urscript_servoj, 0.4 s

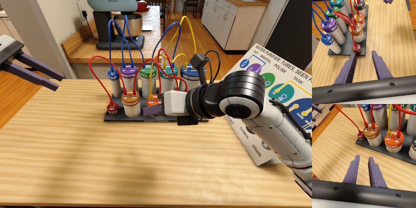R joints 47 26 -43 128 48 -84 56, 459 13 190, 48 58 -66, 39 -81 -44, 25. L joints 71 52 -40 62 106 -101 -68, 553 329 236, 12 -68 -72, -99 -17 -1, 44. Torso joints 374. Base. Head 0 43. Camera 153 0 508, 73 0 -68, 0 -100 0
servoj([0.8184, 0.4517, -0.7566, 2.2366, 0.8323, -1.4730, 0.9860]) # right
rq_move(206) # right
servoj([1.2462, 0.9159, -0.6993, 1.0789, 1.8515, -1.7709, -1.1894]) # left
rq_move(168) # left
set_torso([0.374])
set_base([0.000, 0.000, 0.0000])
set_head([0.0008, 0.7511])

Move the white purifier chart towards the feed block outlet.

servoj([0.4465, 0.8102, -0.3233, 2.4013, 1.4272, -1.2005, 0.7245]) # right
servoj([1.3376, 1.0463, -0.6148, 1.1388, 1.9126, -1.8922, -1.0332]) # left
rq_move(136) # left
set_base([0.000, 0.000, 0.0002])
